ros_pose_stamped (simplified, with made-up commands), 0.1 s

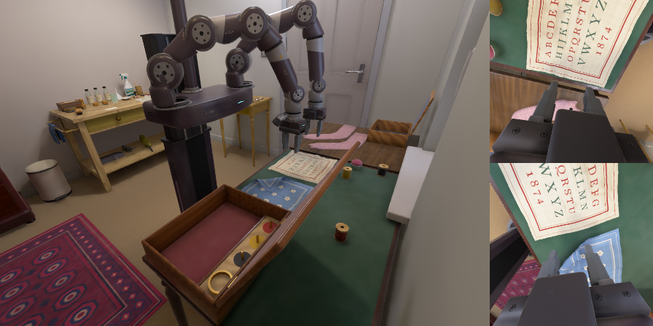R 352 141 879, -1 -2 -100, 99 -10 0, 46. L 362 352 878, 0 -1 -100, -100 -7 1, 46. Base. Camera 728 -639 1269, -56 69 -47, 80 60 -6
right_pose: {position: {x: 0.3523, y: 0.1412, z: 0.8790}, orientation: {x: 0.742, y: 0.671, z: -0.008, w: 0.005}}
right_gripper: {position: 0.0457}
left_pose: {position: {x: 0.3617, y: 0.3518, z: 0.8781}, orientation: {x: 0.730, y: -0.683, z: 0.003, w: 0.006}}
left_gripper: {position: 0.0460}
base: {forward: 0.0000, left: 0.0000, turn_left: 0.000}

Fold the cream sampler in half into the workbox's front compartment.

right_pose: {position: {x: 0.3586, y: 0.1650, z: 0.8670}, orientation: {x: 0.718, y: 0.696, z: -0.005, w: 0.000}}
left_pose: {position: {x: 0.3629, y: 0.3692, z: 0.8648}, orientation: {x: 0.706, y: -0.708, z: -0.002, w: 0.003}}
base: {forward: 0.0000, left: 0.0001, turn_left: 0.000}
